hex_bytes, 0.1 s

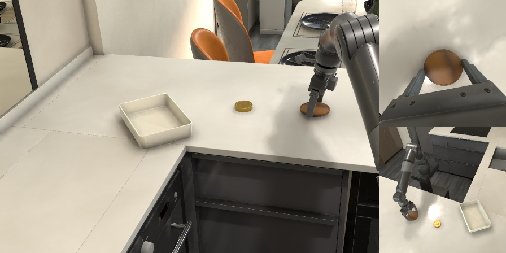R 341 829 1551, -18 98 9, 46 0 89, 92. Camera 850, -3 49 87, 100 7 0

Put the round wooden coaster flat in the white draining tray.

8597D473A800800800415
